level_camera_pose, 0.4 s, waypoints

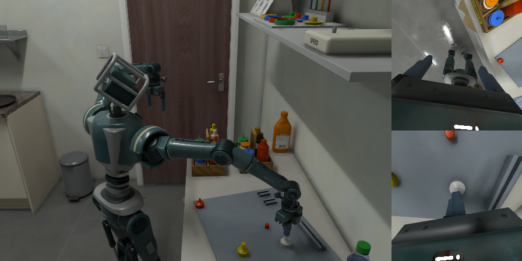R 367 907 986, 2 100 0, 82 -1 57, 0. L -224 568 1601, 0 100 0, 71 0 -71, 110. Base. Camera 982, 0 41 91, 100 1 0
R592727497502600500582499557000 L444642650500600500571500429110 B500500500

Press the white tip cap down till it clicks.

R590729496500600499582501557000
